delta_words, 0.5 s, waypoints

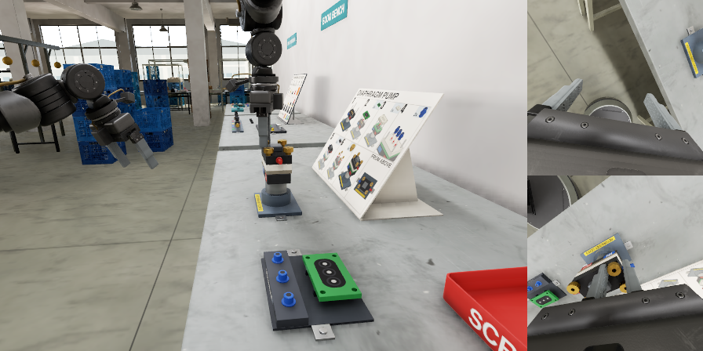R 0 145 757, 0 100 0, 17 0 98, 27. L -310 187 734, 32 91 27, 81 -11 -58, 110. Base. Camera 298, -1 29 96, 100 2 0

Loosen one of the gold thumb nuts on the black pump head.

R left 1 cw 70 L right 0 B500500500
